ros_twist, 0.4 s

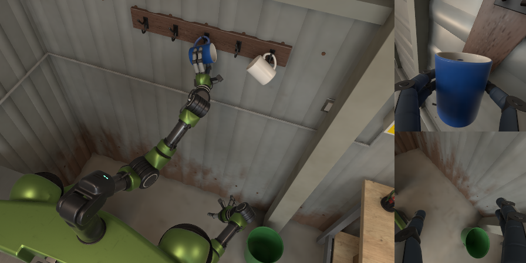R 529 -263 796, 56 32 -77, 74 -61 28, 126, tips 0 -75 146, 12 74 147, -12 74 147. L 850 -11 1480, 77 34 54, 63 -25 -74, 68, tips 0 43 145, 12 -42 146, -12 -41 146. Camera -112 -290 2333, 56 16 -81, 33 -94 4

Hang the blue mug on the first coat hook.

right_twist: {linear: {x: 0.000, y: 0.000, z: 0.000}, angular: {x: 0.00, y: 0.00, z: 0.00}}
right_gripper: {position: 0.126}
right_thumb: {thumb_x: 0.000, thumb_y: 0.000, thumb_z: 0.000}
right_index: {index_x: 0.000, index_y: 0.000, index_z: 0.000}
right_middle: {middle_x: 0.000, middle_y: 0.000, middle_z: 0.000}
left_twist: {linear: {x: -0.053, y: 0.001, z: 0.082}, angular: {x: 0.00, y: 0.24, z: 0.00}}
left_gripper: {position: 0.053}
left_thumb: {thumb_x: 0.000, thumb_y: 0.000, thumb_z: 0.000}
left_index: {index_x: 0.000, index_y: 0.000, index_z: 0.000}
left_middle: {middle_x: 0.000, middle_y: 0.000, middle_z: 0.000}
